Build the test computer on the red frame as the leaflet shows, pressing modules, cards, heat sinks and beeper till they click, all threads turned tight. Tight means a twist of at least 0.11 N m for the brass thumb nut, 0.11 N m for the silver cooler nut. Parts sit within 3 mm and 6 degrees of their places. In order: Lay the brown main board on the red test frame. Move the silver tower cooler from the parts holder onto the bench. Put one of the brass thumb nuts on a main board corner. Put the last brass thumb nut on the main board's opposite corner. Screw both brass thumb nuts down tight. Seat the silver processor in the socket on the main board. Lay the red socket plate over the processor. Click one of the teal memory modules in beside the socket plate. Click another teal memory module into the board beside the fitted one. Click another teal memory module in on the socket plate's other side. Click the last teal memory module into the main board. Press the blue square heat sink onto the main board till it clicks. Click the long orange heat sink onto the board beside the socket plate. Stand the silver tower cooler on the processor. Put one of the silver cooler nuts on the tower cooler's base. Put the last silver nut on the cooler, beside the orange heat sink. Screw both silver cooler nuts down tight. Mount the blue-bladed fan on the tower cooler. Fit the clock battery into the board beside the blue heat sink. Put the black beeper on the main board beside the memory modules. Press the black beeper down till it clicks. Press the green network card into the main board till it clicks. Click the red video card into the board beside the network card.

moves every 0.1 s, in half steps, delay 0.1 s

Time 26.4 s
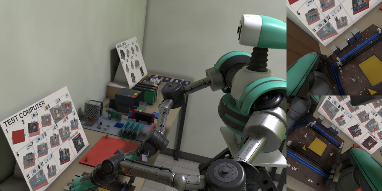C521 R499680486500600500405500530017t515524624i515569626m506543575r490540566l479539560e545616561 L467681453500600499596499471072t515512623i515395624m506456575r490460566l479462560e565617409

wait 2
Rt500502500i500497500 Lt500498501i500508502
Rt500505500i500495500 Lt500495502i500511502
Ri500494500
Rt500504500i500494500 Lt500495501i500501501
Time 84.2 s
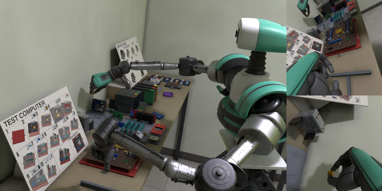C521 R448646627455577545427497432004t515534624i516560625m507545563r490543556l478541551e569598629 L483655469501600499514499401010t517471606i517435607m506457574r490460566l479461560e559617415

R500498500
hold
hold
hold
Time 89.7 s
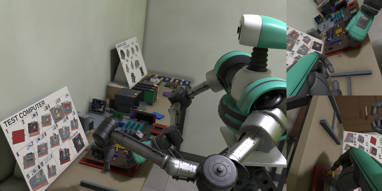C521 R504679512454576546427497432009t515531624i516564625m507545563r490543556l478541551e558631591 L483654469500600499514499401010t517471606i517435607m506457574r490460566l479461560e559617415

Rm500498507r500498506l501498506
Rt500498500m500497507r500499504
Rm499500505r501497504l500499503
Ri499501500m499501504r500498504l500500502
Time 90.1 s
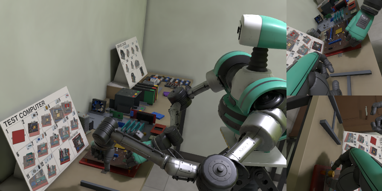C521 R504679512454576546427497432011t515528624i516565626m507543569r490541561l479539556e558631591 L483654469500600499514499401010t517471606i517435607m506457574r490460566l479461560e559617415

R500490500m500501504
R500474500m500500502r500500502l500500502
R503460512498498497500m500500502r500500502
R508450536495496493500r500501502l501500502e501472548
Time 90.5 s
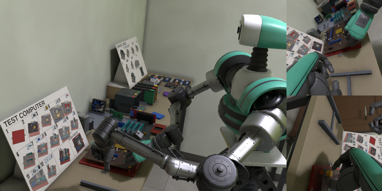C521 R504675513454576545427497432012t515528624i515566626m506544573r490539564l478539558e557629593 L483654469500600499514499401010t517471606i517435607m506457574r490460566l479461560e559617415

R512456567490494490500e515464582
R517476595486492483500m500500501e541460613
R519494613484490480500e564454626
R521498619483490478500e578440621
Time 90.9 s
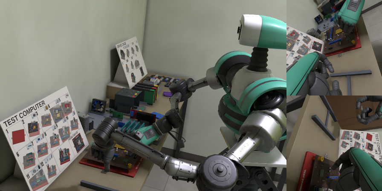C521 R508668531461585535431498427012t515528624i515566626m506544574r490540566l479539560e565621615 L483654469500600499514499401010t517471606i517435607m506457574r490460566l479461560e559617415

R522500618483490478500e587430610
R521500616483490478500
R521502616484490477500
R520502617484490477500
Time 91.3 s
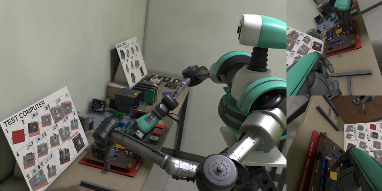C521 R513669553471593523436499423012t515528624i515566626m506544574r490540566l479539560e585605635 L483654469500600499514499401010t517471606i517435607m506457574r490460566l479461560e559616415

R518500616483490478500
R516500615483490478500
R516502615483492478500
R517504614483492478500
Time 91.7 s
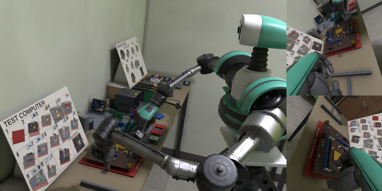C521 R518669580488599508443499418012t515528624i515566626m506544574r490540566l479539560e601592642 L483654469500600499514499401010t517471606i517435607m506457574r490460566l479461560e559617415

R515508604483492482500
R510522583485492486500
R507536556490494490500
R502540525
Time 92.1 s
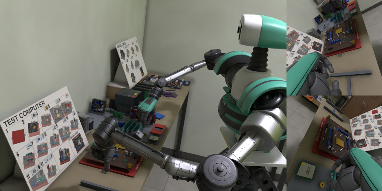C521 R521674597498600497447496415012t515528624i515566626m506544574r490540566l479539560e604590643 L483654469500600499514499401010t517471606i517435607m506457574r490460566l479461560e559617415

R502534506501500497500
hold
R502504499
hold
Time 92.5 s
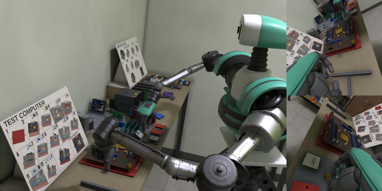C521 R521678598499600497447497415012t515528624i515566626m506544574r490540566l479539560e603592643 L483654469500600499514499401010t517471606i517435607m506457574r490460566l479461560e559616415

hold
R497512502
R495524503
R497528502
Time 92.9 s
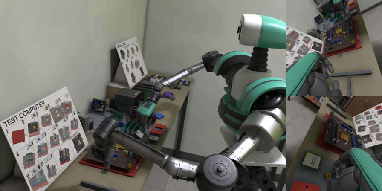C521 R521680598499600497447497415012t515528624i515566626m506544574r490540566l479539560e602593642 L483654469500600499514499401010t517471606i517435607m506457574r490460566l479461560e559616415

R498522501501500502500
R500516500
R500512500
hold
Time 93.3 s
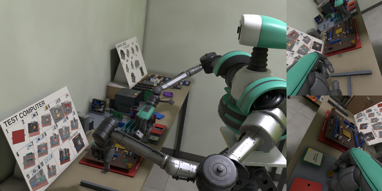C521 R521685599499600497447497415012t515528624i515566626m506544574r490540566l479539560e601595642 L483654469500600499514499401010t517471606i517435607m506457574r490460566l479461560e559616415

R500502500
hold
hold
Rt500502500i500496500
Rt500505500i501493500
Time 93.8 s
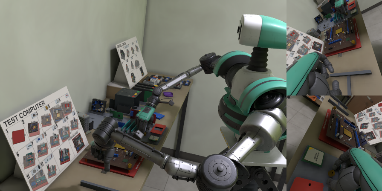C521 R521685599499600497447497415012t515528624i515566626m506544574r490540566l479539560e600595642 L483654469500600499514499401010t517471606i517435607m506457574r490460566l479461560e559616415

Ri501493500
Rt500504500i501493500
Rt500504500
Rt501503499i501495498r500500499l500500499
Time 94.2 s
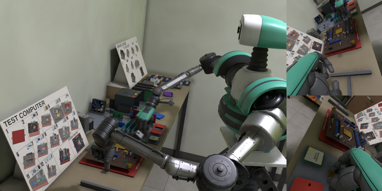C521 R521685599499600497447497415005t515532625i516559627m506544574r490540566l479539560e600595642 L483654469500600499514499401010t517471606i517435607m506457574r490460566l479461560e559616415

Rt501507497i502491496m500500497r500500497l500500497
Rt501509497i502490496
R500498500t501510497i501491497m500500497r500500497l501500497
R502492499m500500497r500500497l501501497
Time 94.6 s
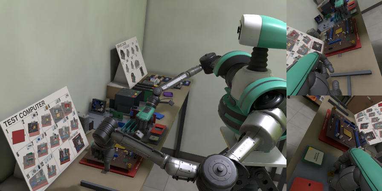C521 R521685599499600497447497415004t515532624i516558625m506544571r490540563l479539557e600595642 L483654469500600499514499401010t517471606i517435607m506457574r490460566l479461560e559616415

R502486499m500500497
R500478500m500500497r500500497l500500498
R500474500m500500497r500500497l500500498
R500482500
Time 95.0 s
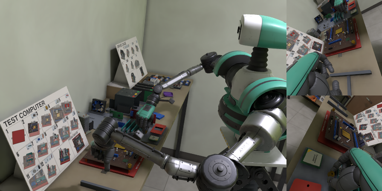C521 R521681599498600498447497415004t515532624i516558625m507544567r490540559l479540554e602593642 L483654469500600499514499401010t517471606i517435607m506457574r490460566l479461560e559616415

Rm500500497r500501497l500501498
R500498500
Rm500500497l500501498
R500496500 L501500502500498500500
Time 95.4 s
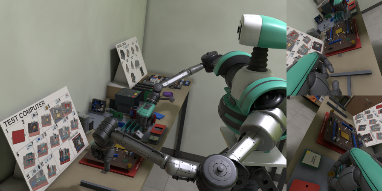C521 R521680599499600497447497415004t515532624i516558625m507544564r490541557l478541551e602593642 L483654469500600499515499401010t517471606i517435607m506457574r490460566l479461560e559616415

R500484500m500501498r499501499l500501499 L503504508500492500500
R497468499 L508508516500484500500
R480456492500504500500 L515512529501472502500
R457454483500508500500r500502499 L519518538501462502500
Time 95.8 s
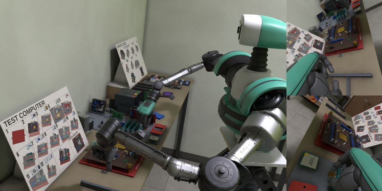C521 R519674598498600498446497416005t515532624i516558625m507545563r490542556l478542551e603591643 L485656473500600499526499404010t517471606i517435607m506457574r490460566l479461560e562618413

R428472472499510498500 L523524547500454500500
R404490466500514500500e426532480 L524528554500448500500
R394502461500516500500e416530473 L526530555501446502500
R391502461501516502500 L527528557501446502500
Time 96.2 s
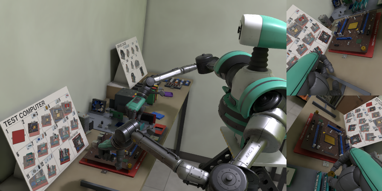C521 R500671591499600497438497421005t515532624i516558625m507545563r490543555l478542551e589597639 L490662484500600499560500420010t517471606i517435607m506457574r490460566l479461560e567622411

R395504460501516502500 L529528557501446502500
R398502461501516502500 L528526556501446502500
R411504466501516502500 L527528557501446502500
R429508474501512502500 L527528557501446502500
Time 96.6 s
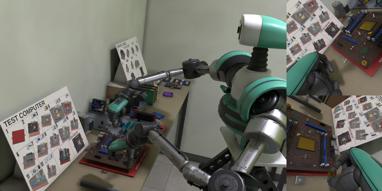C521 R477672582499600498429498430004t515532624i516558625m507545563r490543555l478542551e571603629 L497669498499600500589501454010t517471606i517435607m506457574r490460566l479461560e568630417

R453518484501508502500 L527528557500446500500
R476524492 L526526555500446500500
R493518497 L524524549498452501500
L521524541498462501500
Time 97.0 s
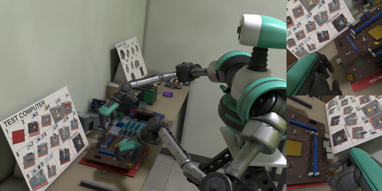C521 R472676581499600498427498431004t515532624i516558625m507545563r490543555l478542551e566606623 L502674509498600500599502489010t517471606i517435607m506457574r490460566l479461560e568640431

L514524527498474501500
L510524515500484500500
L505514507500492500500
L501506502
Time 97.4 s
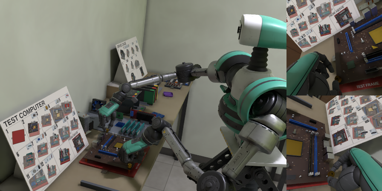C521 R472676581498600498427497431004t515532624i516558625m507545563r490543555l478542551e566606624 L504678512497600500600503499010t517471606i517435607m506457574r490460566l479461560e569643437

hold
hold
hold
R501502502
R499504503
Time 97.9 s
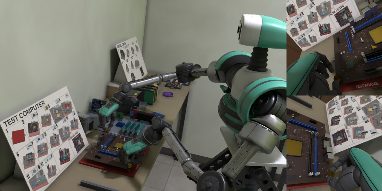C521 R472676581498600498427497431004t515532624i516558625m507545563r490543555l478542551e566606624 L504678512497600500600503499010t517471606i517435607m506457574r490460566l479461560e569643437

R499506503498502501500
R500508500
R502508499500500500500
R502508499
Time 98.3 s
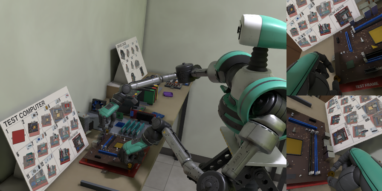C521 R472678581498600498427497432004t515532624i516558625m507545563r490543555l478542551e566607623 L503678512497600500600503499010t517471606i517435607m506457574r490460566l479461560e569643437

R500508500
R500506500
hold
hold
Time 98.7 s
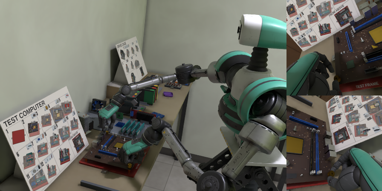C521 R472679581498600498427497432006t515532624i516560626m507545563r490543555l478542551e566608623 L504678512497600500600503499010t517471606i517435607m506457574r490460566l479461560e569643437

Rt501507498i501493498
Rt500502499i500498499
Rt500499500i500501500
Rt500498500i500501500
Rt500498500i500501500
Rt500497500i500502500
Rt500498500i500502500
Rt500501500
Rt500501501i499503500m500498503r500498504l500499503
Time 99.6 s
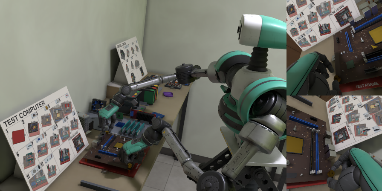C521 R472679581498600498427497432009t515530624i516563626m507545563r490543556l478542551e566608623 L503678512497600500600503499010t517471606i517435607m506457574r490460566l479461560e569643437

Rt500500501m500499504r500499503
R500498500m500499508r500498507l501498506
R500490500t500499500m500500505r500499504l500499503
R500480500l500500503
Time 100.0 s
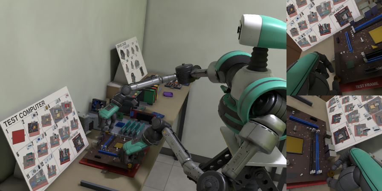C521 R472678581498600498427497432010t515529625i515565626m507543570r490541562l478540556e566607623 L503678512497600500600503499010t517471606i517435607m506457574r490460566l479461560e569643437

R500470500m499500502r500500502l500500502e500482507
R500466500
R500476500m500500502r500500502
Rm500500502r500500502l501500501
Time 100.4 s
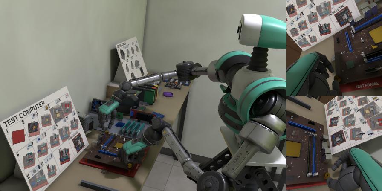C521 R472672581498600498427497432010t515529625i515565626m506543572r490541564l478540558e566604625 L504678512497600500600503499010t517471606i517435607m506457574r490460566l479461560e569643437

Rm500500502
Rm500500502
Rl500499501
Rt500496501i500506501
Rt499483502i499519502
Rt500469501i500532500
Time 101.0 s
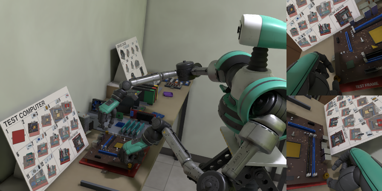C521 R472672581498600498427497432020t515523626i515573627m506543574r490541565l478539560e566604625 L504678512497600500600503499010t517471606i517435607m506457574r490460566l479461560e569643437

Rt500466498i500532497
Rt501475496i501521496
hold
hold
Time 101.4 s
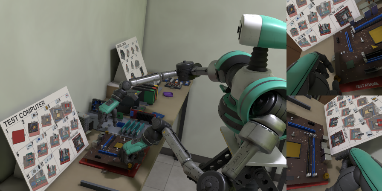C521 R472672581498600498427497432068t515491624i515604624m506543574r490541565l478539560e566604625 L503678512497600500600503499010t517471606i517435607m506457574r490460566l479461560e569643437

hold
R500504500500504500500t500507501i500498501
R500510500500508500500t500513502i500492502
R501514502500510500500t500515500i500489502
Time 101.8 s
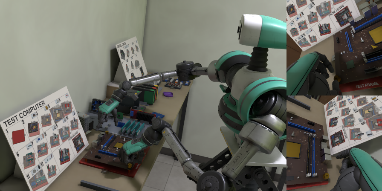C521 R472673581498600498425497434063t515495624i515602625m506543574r490541565l478539560e566604625 L503678512497600500600503499010t517471606i517435607m506457574r490460566l479461560e569643437

R503514501500508500500t500512495i500488501
R503514501500508500500t500511489i500495499
R501514502502510499500t501511484i500498498
R501514502502510499500t501510487i500495490
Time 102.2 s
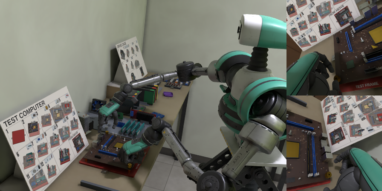C521 R472677581498600498421498439040t516512614i515590626m506543574r490541565l478539560e567605625 L504678512497600500600503499010t517471606i517435607m506457574r490460566l479461560e569643437

R500512500500508500500t501512492i500491484
R502508499500506500500t501510497i501490483
Rt501511499i501491490
Ri501489497
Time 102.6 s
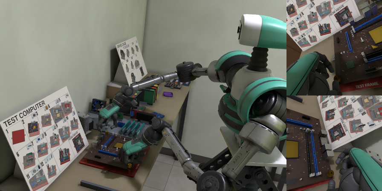C521 R472678581498600498418498443022t517523606i516578609m506543574r490541565l478539560e567605625 L503678512497600500600503499010t517471606i517435607m506457574r490460566l479461560e569643437

Rt500504500i501489500
Rt499493500i500499500
Rt500498499i501498498m500500498r500500498l501501498
Rt500498500i501497500m500501500r500499501l501500500
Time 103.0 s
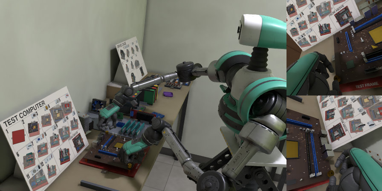C521 R472678581498600498418498443017t517524606i517570607m506543574r490541565l479539559e567605625 L503678512497600500600503499010t517471606i517435607m506457574r490460566l479461560e569643437

Rt500503500m500500501
Rt500500501i500500501m500500501
Rt500504499i500498499m500500499r500500499l500500499
R500502500t500502500i499499500m499500500r500501500l499500500 L500502500500498500500
R500510500t500501499i500497499m500500499r500501499l500501500 L502510499500492500500
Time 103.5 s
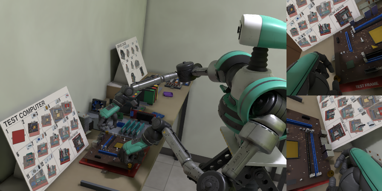C521 R472678581498600499418498443011t517528606i518565607m506544574r490540565l479539559e567605625 L503678512497600500600503500010t517471606i517435607m506457574r490460566l479461560e569643438

R500518500t500499500i500500501m500500501r500500501l500500501 L503516498500490500500
R500520500t500500501 L502518499498492501500
R507516500t500501501 L505516494
R525508498500498500500 L520508484
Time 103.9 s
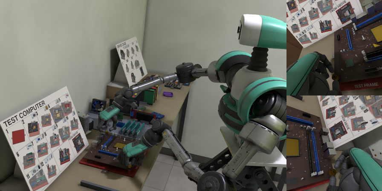C521 R473682581498600498418498443011t517528607i518565608m506543574r490540566l478539560e567607624 L504682512497600499600503505010t517471606i517435607m506457574r490460566l479461560e571645439

R529502500 L525500483
R510500508i500498499 L512498504i500501500e499498498
R490500521 L501500523e486500519
R485500535i500495498 L503500537i500503499
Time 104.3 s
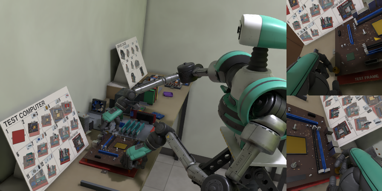C521 R475683581498600498419498442012t517529607i517568609m506544574r490540566l478539560e568607625 L506682510496600499600504506012t517471606i517431609m506457574r490460566l479461560e572645437

R479500534 L499500537i501505499
R466500504i500494497e471500476 L473500524i501508498
R465498473i500497498 L457498500i501507498
R487496467i500501500 L474498479i500501500
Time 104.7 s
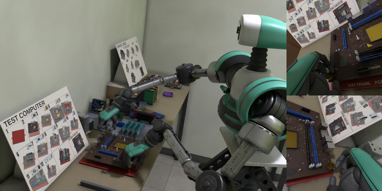C521 R470683584498600498418497442010t517529607i518564607m506543574r490540566l478539560e564607621 L503682516497600499600503505010t517471606i518436608m506457574r490460566l479461560e568644442

R510498472 L496498469i500498500
R517498469 L498498465
R521500471t505501499 L504500466
R534500494 L528502474500498500500
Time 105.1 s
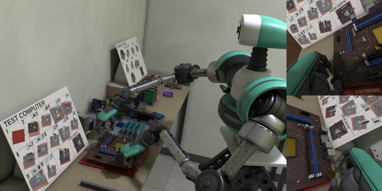C521 R472683579498600498418497442011t516528607i518565607m506543574r490540566l478539560e565607623 L502682511497600499600503505013t521473608i518435608m506457574r490460566l479461560e570644438

R535500520t504501498 L540502492t494497498
R515500526t500500499i500499500 L526502516t498499499
R494500526t499500500 L506500530t500499500
R483500536 L503498537t501500500i500501500e485500525
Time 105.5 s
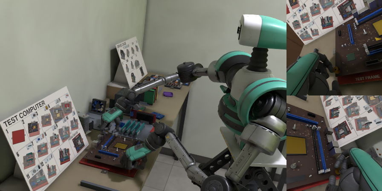C521 R475683581498600498419498442011t519529606i518566608m506544574r490540566l478539560e568606625 L507682510497600499600503507011t516471606i517433608m506457574r490460566l479461560e572645438

R476500533 L497500538
R466502504i500495499 L471500522i501507498
R466500475 L458498499
R487498467i500499500 L476498480i500501500
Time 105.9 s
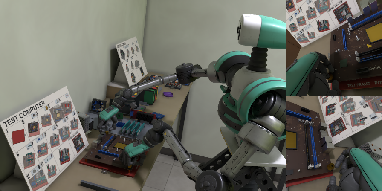C521 R470683584499600498418498442010t518529606i517565608m506543574r490540566l478539560e564608621 L502682516497600499600503506010t517471606i517435608m506457574r490460566l479461560e568644442

R510496472 L496500469
R517498469t502501500 L498498465
R523500470 L504500463
R536500492t505501499e521486524 L530502473t495498499
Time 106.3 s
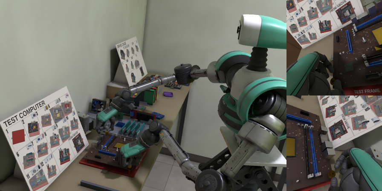C521 R472683579498600498418497442011t516528607i517565608m506543574r490540566l478539560e565608622 L502682511497600499600503505012t521473607i517435608m506457574r490460566l479461560e570644438

R535498520t503501499 L540502492t494497499
R515500526t501500500 L526502516t498499500
R495502528t499500500 L506500530t499500500
R483500536 L503498537t501501500
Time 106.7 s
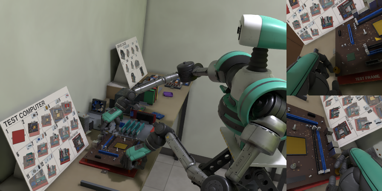C521 R476683580498600498419498442011t519529606i518565608m506543574r490540566l478539560e568606625 L507682510497600499600503507010t516471606i517434608m506457574r490460566l479461560e572645437

R476500536 L497500538
R465504505i500496498 L471502525t501500500i501507497
R464500476 L457500500i501506497e477486509
R487496467 L475498481i500501499
